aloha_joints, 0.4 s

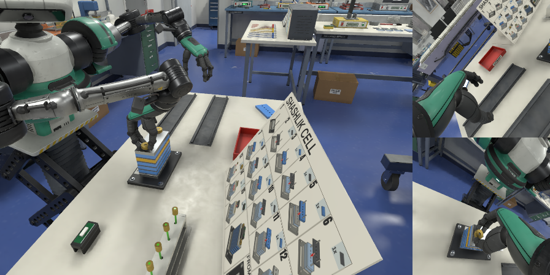R joints 104 25 -93 81 130 -105 -111, 429 -65 122, 0 0 -100, -99 15 0, 17, tips 15 30 124, 24 62 125, 6 62 125, -10 43 56, -22 41 51. L joints 70 102 -46 131 91 -63 24, 413 322 183, 1 -1 -100, -98 20 -1, 77, tips 15 -1 124, 24 -93 126, 6 -93 125, -10 -40 66, -21 -39 60. Torso joints 230. Base. Camera 777 -516 496, -30 78 -54, 93 36 0
[1.215, 1.782, -0.802, 2.295, 1.593, -1.099, 0.410, 0.80, 0.015, -0.001, 0.124, 0.024, -0.093, 0.126, 0.006, -0.093, 0.125, -0.010, -0.040, 0.066, -0.021, -0.039, 0.060, 1.818, 0.445, -1.630, 1.418, 2.267, -1.838, -1.938, 0.18, 0.015, 0.030, 0.124, 0.024, 0.062, 0.125, 0.006, 0.062, 0.125, -0.010, 0.043, 0.056, -0.022, 0.041, 0.051, 0.230, 0.000, 0.000, 0.000]

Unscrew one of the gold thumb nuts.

[1.215, 1.781, -0.802, 2.295, 1.593, -1.100, 0.411, 0.80, 0.015, -0.001, 0.124, 0.024, -0.093, 0.126, 0.006, -0.092, 0.125, -0.010, -0.040, 0.066, -0.021, -0.039, 0.060, 1.812, 0.497, -1.620, 1.456, 2.282, -1.762, -1.816, 0.21, 0.015, 0.029, 0.124, 0.024, 0.065, 0.125, 0.006, 0.065, 0.126, -0.010, 0.043, 0.056, -0.021, 0.042, 0.052, 0.230, 0.000, 0.000, 0.000]
